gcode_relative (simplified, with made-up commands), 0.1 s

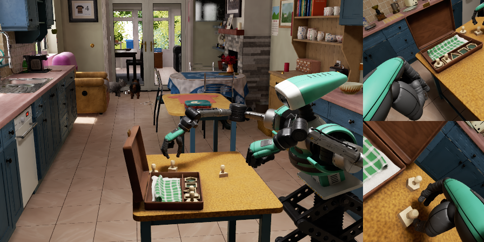R 685 -211 84, 1 1 -100, 99 10 1, 35, tips 15 22 125, 24 71 126, 7 71 126, -10 40 66, -22 39 60. L 448 344 221, 3 -39 -92, -95 29 -15, 0, tips 21 -44 80, 17 -48 125, 6 -44 74, -10 -40 66, -22 -39 60. Base. Camera 881 1632 714, -13 -96 -24, -99 13 0

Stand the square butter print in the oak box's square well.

T1 G91 G1 X-0.2 Y0.3 Z-6.5 A0.0 B0.0 C0.0 S24.7
T1 M100 (thumb) 0.0 1.5 0.0
T1 M100 (index) 0.0 -1.4 0.0
T1 M100 (middle) 0.0 -1.4 0.0
